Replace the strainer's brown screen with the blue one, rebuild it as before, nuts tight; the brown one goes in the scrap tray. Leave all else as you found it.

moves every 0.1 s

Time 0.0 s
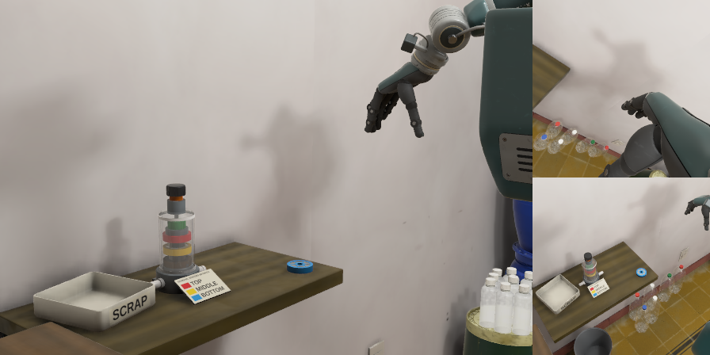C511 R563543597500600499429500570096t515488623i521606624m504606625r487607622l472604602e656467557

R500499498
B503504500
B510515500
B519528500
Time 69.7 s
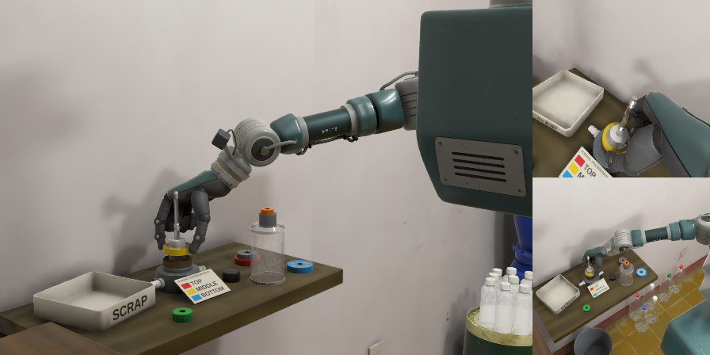C511 R462585536484591462407498536028t515517624i515576626m506544574r490540566l479539560e572527567

Rt501516497i502484496m500500497r500500497l501500497
Rt502522495i503477494m500500497
Ri502479495m500500497r500500497
Rt501524495i502478495m500500497r500500497l501501497
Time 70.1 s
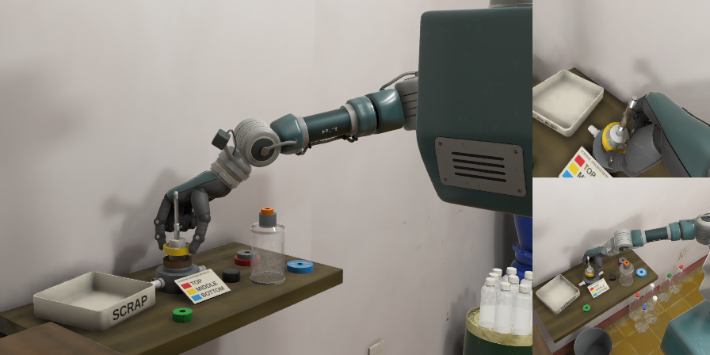C511 R462585537484591462407498536026t515518624i515574625m506544571r490540563l479539557e572527567

R500498498t501523495m500500497
R500490498m500500497r500500497
R500479498m500500497r500501497l500500498
R500465499
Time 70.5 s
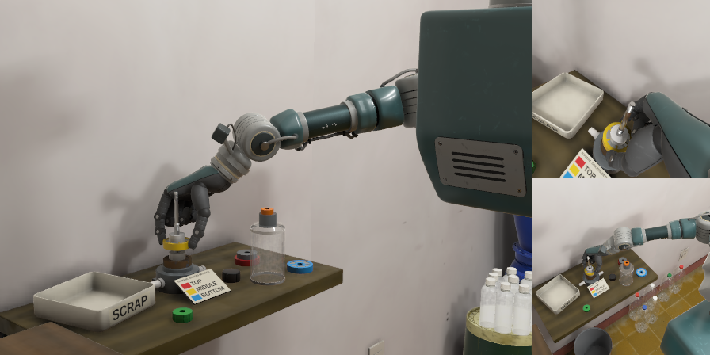C511 R462581536484591462407498536026t515518624i514574625m506544567r490541559l479540554e573525568

R500453499m500500497r500501497l500500498
R500445499
R500443498
R499442498m500501498r499501499l500501499
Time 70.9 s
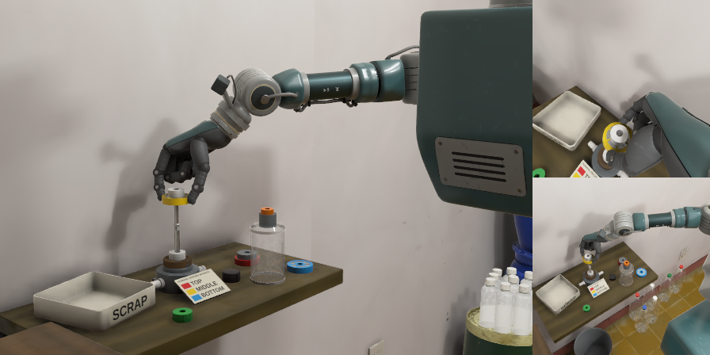C511 R462561537484591463407498536026t515518624i514574625m506544564r490541557l479540552e573515569

R500446500
R506475513500501499500e507487503
R512510529500502499500e517502506
R516534538500503500500
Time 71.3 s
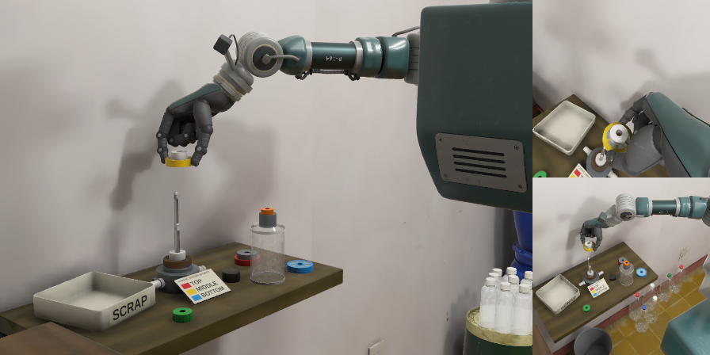C511 R463548540484592463407499537026t515518624i514574625m506545563r490542556l478541551e576508570

R516541538
R514543532500502500500
R511548525500502500500
R509552518501503500500
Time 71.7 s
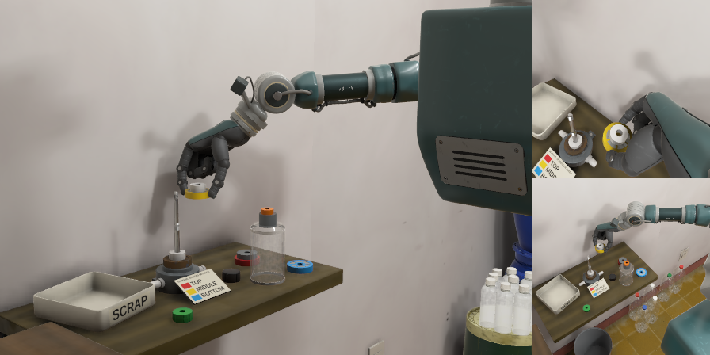C511 R470568557482591463408499540026t515518624i514574625m506545563r490542556l478541551e584518572

R507554513
R504553508501502500500
R503551504500502500500
R501540500500502500500
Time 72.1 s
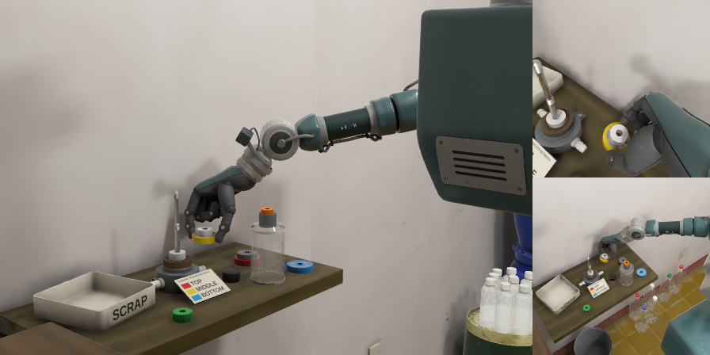C511 R471590561481591464410498543026t515518624i514574625m506545563r490542556l478541551e584528570

R501527499
R500513499501501500500
hold
R500500498
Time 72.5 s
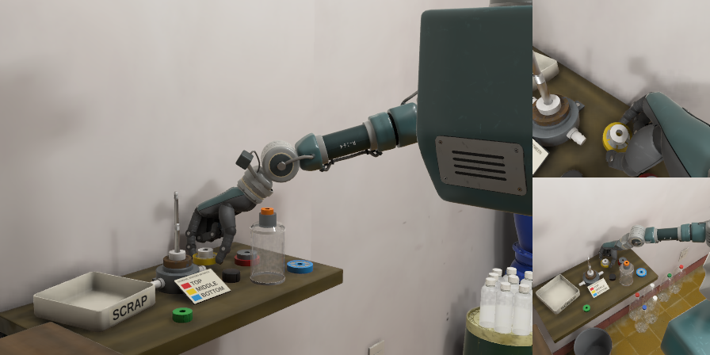C511 R471597561481591464410498544026t515518624i514574625m506545563r490542556l478541551e583532569

hold
hold
R500502498
R500505498
R501507498
